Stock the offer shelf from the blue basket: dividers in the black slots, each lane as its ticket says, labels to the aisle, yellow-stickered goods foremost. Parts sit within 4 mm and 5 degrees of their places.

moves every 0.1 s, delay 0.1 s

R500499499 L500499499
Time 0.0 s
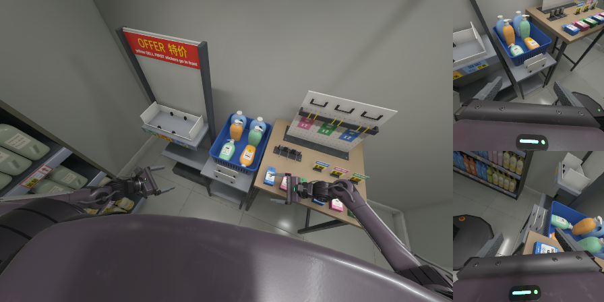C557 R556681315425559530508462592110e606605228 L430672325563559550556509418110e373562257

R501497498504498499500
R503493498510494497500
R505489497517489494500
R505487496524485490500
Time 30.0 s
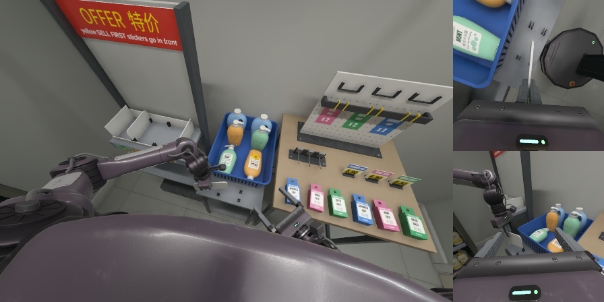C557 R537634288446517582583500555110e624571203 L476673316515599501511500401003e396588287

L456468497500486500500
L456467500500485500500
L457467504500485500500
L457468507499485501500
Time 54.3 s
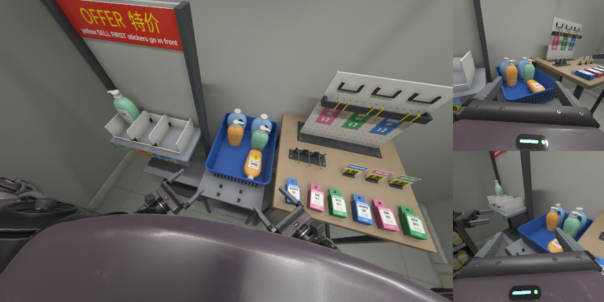C557 R537634289446517582583500555110e624571203 L471644308571504571571500429110e382580270

L522503486502504498500e507516497
L514503493502502498500e505513495
L507502497501501498500
hold
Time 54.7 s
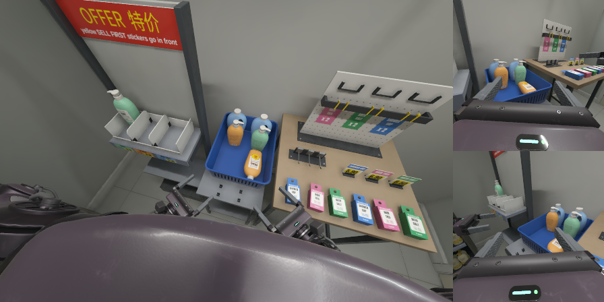C557 R537633289446517582583500555110e624571203 L478645304573500568568500427110e384586269

L500500499
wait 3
L499500500
L498501501
hold
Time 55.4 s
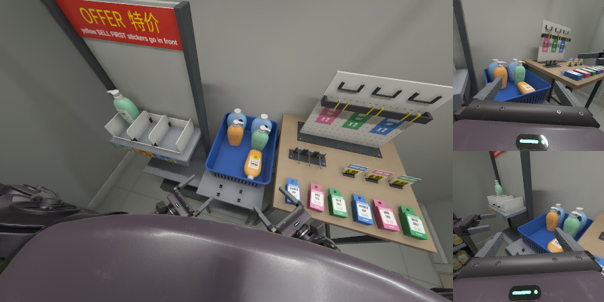C557 R537633289446517582583500555110e624571203 L478645304573500568568500427110e384586269

hold
hold
B501501504
B503504513
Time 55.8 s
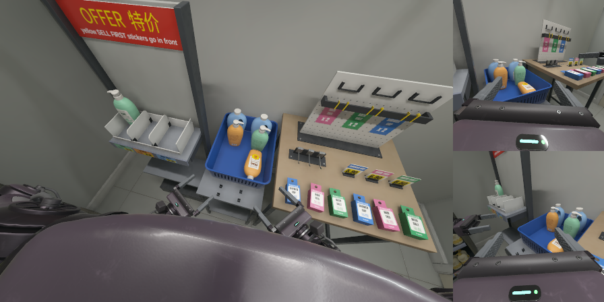C557 R537633289446517582583500555110e624571203 L477645304573500568568500427110e384586269

B506508525
B509512536
B511515546
B512517555
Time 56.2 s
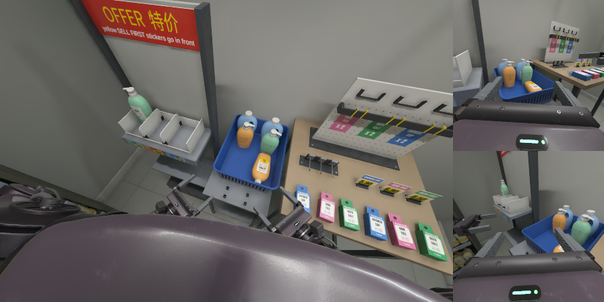C557 R537633289446517582583500555110e624571204 L477645304573500568568500427110e384586269

B514520563
B515522568
B516523572
B516524575
